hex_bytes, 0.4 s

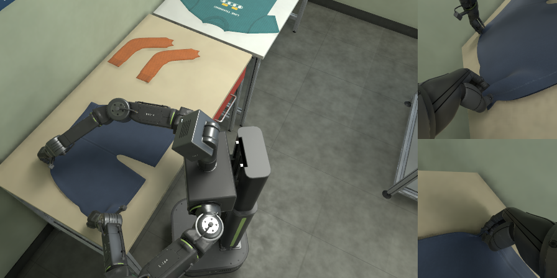R -656 1324 658, 0 100 0, -96 0 26, 0, tips 15 39 100, 18 52 105, 4 49 104, -10 48 103, -23 49 92. L -381 1325 388, -1 100 0, 89 1 -46, 0, tips 15 -39 100, 18 -51 105, 4 -51 105, -10 -47 102, -23 -49 92. Base. Camera 2158, 4 86 52, 100 -5 0

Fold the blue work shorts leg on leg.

8097DF7FB800800800FFF80480D7F77F67F17F87FC7E37FC7FF7F080C7FF7F28007FC7DB7F9800800800FFF8008008007F68107F67FB80F7FB8008008007FE814800800800800
